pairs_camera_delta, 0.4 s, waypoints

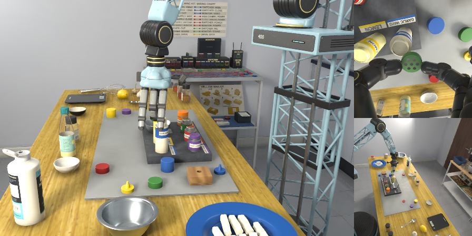R -72 -5 1232, -3 95 30, -9 30 -95, 30, tips 0 -30 158, 30 103 172, 0 23 160, -30 104 172. Base. Camera 1455, 2 -95 -31

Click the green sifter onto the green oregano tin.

position x=+50 y=-30 z=+95 rotation rx=+0.7 ry=-26.2 rz=-8.6 grip=-14 thumb thumb_x=+0 thumb_y=+4 thumb_z=-1 index index_x=+0 index_y=+1 index_z=-1 middle middle_x=+0 middle_y=-5 middle_z=-2 ring ring_x=+0 ring_y=+0 ring_z=+0 | base forward=+0 left=+0 turn_left=+0.0
